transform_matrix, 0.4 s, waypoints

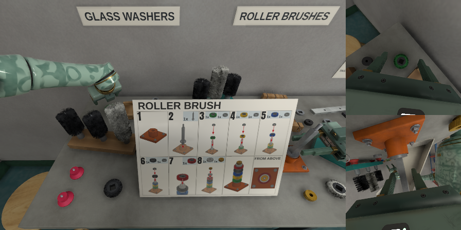R 450 -409 92, 1 96 -27, -100 0 -1, 43. L 702 293 78, 46 35 -81, 62 -78 1, 82. Base. Head 0 46. Camera 170 0 518, 70 0 -72, 0 -100 0
right matrix: 0.006 -1.000 0.006 0.450 -0.273 0.004 0.962 -0.409 -0.962 -0.008 -0.273 0.092; gripper: 0.043
left matrix: 0.634 0.622 0.459 0.702 0.511 -0.783 0.354 0.293 0.580 0.011 -0.815 0.078; gripper: 0.082
base: 0.000 0.000 0.000
head: 0.002 0.800

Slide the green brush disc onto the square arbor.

right matrix: 0.005 -1.000 0.006 0.450 -0.273 0.004 0.962 -0.416 -0.962 -0.007 -0.273 0.096; gripper: 0.044
left matrix: 0.634 0.622 0.459 0.702 0.511 -0.783 0.354 0.293 0.580 0.010 -0.815 0.077
head: 0.000 0.799
